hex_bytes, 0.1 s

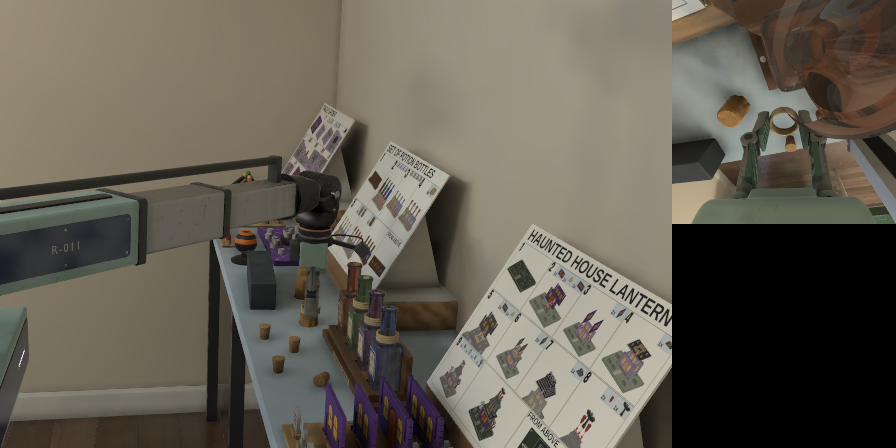R -17 559 1547, 0 100 0, -1 0 -100, 37. Base. Camera 1429, 1 25 97, 100 -5 0

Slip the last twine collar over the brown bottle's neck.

86B81C6B28007FF79CA86800800800
